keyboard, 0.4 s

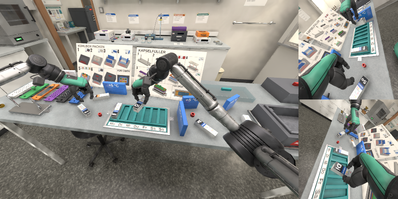R -38 334 378, 1 100 -2, -87 2 49, 11, tips 16 29 124, 16 64 125, 6 45 62, -10 43 56, -22 42 51. L -328 358 423, 1 100 -1, -91 1 -42, 17, tips 15 -24 124, 15 -69 125, 7 -43 74, -10 -40 66, -22 -39 59. Base. Head 3 36. Camera 1343, 0 66 75, 100 0 0

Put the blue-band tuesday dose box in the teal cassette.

R> a54 f34 w18 q11 x11 L> a44 f12 w3 q10
